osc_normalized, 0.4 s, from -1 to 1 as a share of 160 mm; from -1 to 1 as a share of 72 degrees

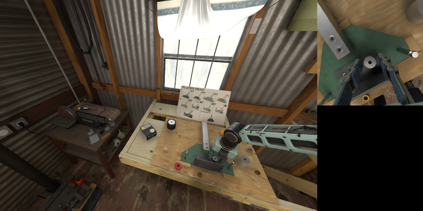R 453 67 68, 17 1 -99, -3 -100 -2, 43. Base. Camera -5 181 689, 69 43 -58, 53 -85 0

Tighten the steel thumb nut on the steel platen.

[0.007, 0.007, -0.004, 0.009, 0.111, -0.107, 0.37, 0.000, 0.000, 0.000]
